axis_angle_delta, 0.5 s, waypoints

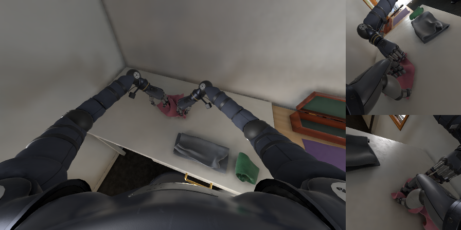R 530 -64 818, -2 6 -100, -25 97 6, 5, tips 15 32 126, 21 53 126, 4 52 126, -13 47 122, -28 49 109. L 565 86 867, 0 -5 -100, 16 99 -5, 46, tips 15 -16 125, 21 -77 125, 4 -78 125, -12 -78 122, -28 -80 109. Base. Head 0 57. Camera 119 0 1437, 55 0 -84, 0 -100 0

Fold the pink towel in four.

right position: -0.6 -1.4 1.9; rotation: -0.90 0.40 -0.18 0.4; gripper: 0.0; thumb: 0.2 2.6 -0.9; index: -0.1 -1.4 -0.6; middle: 0.1 -0.6 -0.3; ring: 0.0 -0.1 0.0; little: 0.0 0.0 0.0
left position: 0.1 0.0 0.0; gripper: 4.6; thumb: 0.0 -0.1 0.0; index: 0.0 0.0 0.0; middle: 0.0 0.0 0.0; ring: 0.0 0.0 0.0; little: 0.0 0.0 0.0
base: 0.0 0.0 0.0
